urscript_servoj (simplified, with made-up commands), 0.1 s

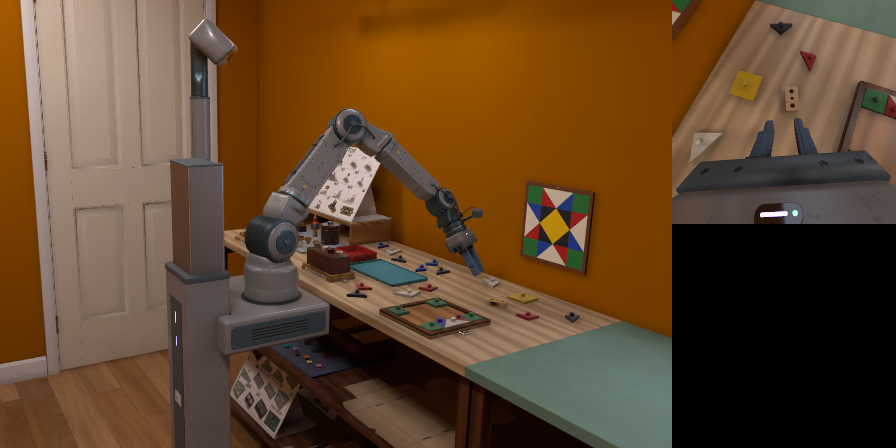R joints -13 37 -31 102 -22 25 -109, 622 -204 92, 25 -50 -83, -89 -46 1, 28. Torso joints 472. Base. Camera -696 -1499 604, 53 82 -21, 85 -53 2
servoj([-0.2188, 0.6479, -0.5405, 1.7798, -0.3770, 0.4394, -1.8993])
rq_move(189)
set_torso([0.472])
set_base([0.000, 0.000, 0.0000])

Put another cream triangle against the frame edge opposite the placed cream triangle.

servoj([-0.2351, 0.7198, -0.5093, 1.6387, -0.3213, 0.5077, -1.9370])
set_base([0.000, 0.000, 0.0003])
